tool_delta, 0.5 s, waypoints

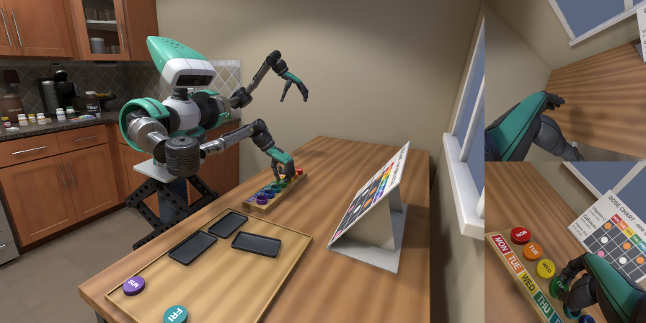R 155 408 937, 1 100 1, 97 -1 -24, 11, tips 15 34 124, 23 60 125, 6 61 124, -10 40 66, -21 39 59. L 257 154 1334, 1 100 0, -100 1 1, 96, tips 15 12 123, 21 -106 124, 4 -106 125, -13 -107 122, -28 -104 102. Base. Camera 464, 0 34 94, 100 0 0

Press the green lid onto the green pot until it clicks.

R499499517500499499513t500493502i501506502m501504502r500500500l500500500 L500499501500500500500 B500500501
